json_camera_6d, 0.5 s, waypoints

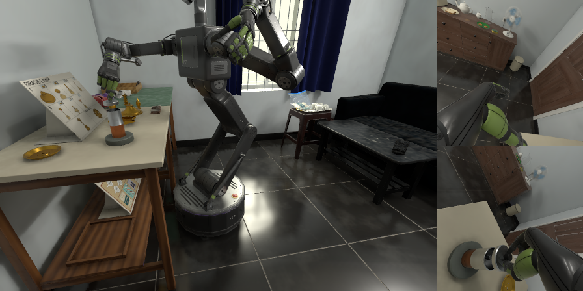R -444 -197 825, -32 92 24, 46 37 -81, 5, tips 15 34 123, 16 62 124, 7 45 63, -10 43 56, -22 42 51. L 11 -304 604, -79 62 5, -45 -63 64, 96, tips 15 12 123, 21 -106 124, 4 -106 125, -13 -107 122, -28 -104 102. Base. Camera 1142, -1 -91 -42
{"right": {"position": [-0.444, -0.197, 0.825], "rotation": [0.830, 0.145, 0.538, 0.458, 0.372, -0.807], "gripper": 0.005, "thumb": [0.015, 0.034, 0.123], "index": [0.016, 0.062, 0.124], "middle": [0.007, 0.045, 0.063], "ring": [-0.010, 0.043, 0.056], "little": [-0.022, 0.042, 0.051]}, "left": {"position": [0.011, -0.304, 0.604], "rotation": [-0.426, -0.475, -0.770, -0.449, -0.628, 0.635], "gripper": 0.096, "thumb": [0.015, 0.012, 0.123], "index": [0.021, -0.106, 0.124], "middle": [0.004, -0.106, 0.125], "ring": [-0.013, -0.107, 0.122], "little": [-0.028, -0.104, 0.102]}, "base": [0.000, 0.000, 0.000]}

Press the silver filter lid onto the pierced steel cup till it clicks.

{"right": {"position": [-0.444, -0.190, 0.829], "rotation": [0.831, 0.147, 0.537, 0.457, 0.370, -0.809], "gripper": 0.000, "thumb": [0.015, 0.038, 0.122], "index": [0.017, 0.057, 0.124], "middle": [0.007, 0.045, 0.063], "ring": [-0.010, 0.043, 0.056], "little": [-0.022, 0.042, 0.052]}, "left": {"position": [0.011, -0.304, 0.605], "rotation": [-0.425, -0.476, -0.770, -0.448, -0.628, 0.636], "gripper": 0.096, "thumb": [0.015, 0.012, 0.123], "index": [0.021, -0.106, 0.124], "middle": [0.004, -0.106, 0.125], "ring": [-0.013, -0.107, 0.122], "little": [-0.028, -0.104, 0.102]}, "base": [0.000, 0.000, 0.000]}
